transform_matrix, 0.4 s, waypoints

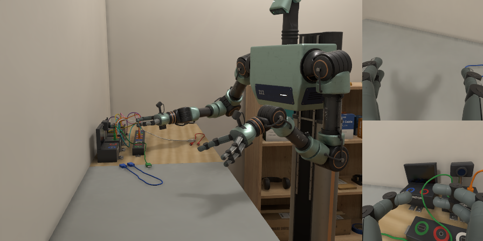R 570 -381 935, 100 5 -8, 4 -100 -9, 30, tips 0 -24 130, 12 23 130, -12 23 131. L 532 235 940, 91 0 -41, 0 -100 0, 126, tips 0 75 145, 12 -74 147, -12 -74 147. Base. Camera 1064 1163 1228, -41 -90 -17, -91 42 -1
right matrix: 0.086 0.038 0.996 0.570 -0.082 -0.996 0.045 -0.381 0.993 -0.086 -0.082 0.935; gripper: 0.030; thumb: 0.000 -0.024 0.130; index: 0.012 0.023 0.130; middle: -0.012 0.023 0.131
left matrix: 0.413 0.001 0.911 0.532 0.002 -1.000 0.000 0.235 0.911 0.002 -0.413 0.940; gripper: 0.126; thumb: 0.000 0.075 0.145; index: 0.012 -0.074 0.147; middle: -0.012 -0.074 0.147
base: 0.000 0.000 0.000

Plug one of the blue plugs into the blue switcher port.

right matrix: 0.077 0.233 0.969 0.575 0.053 -0.972 0.229 -0.370 0.996 0.033 -0.088 0.934; middle: -0.012 0.024 0.131
left matrix: 0.414 0.001 0.910 0.532 0.003 -1.000 0.000 0.235 0.910 0.002 -0.414 0.940
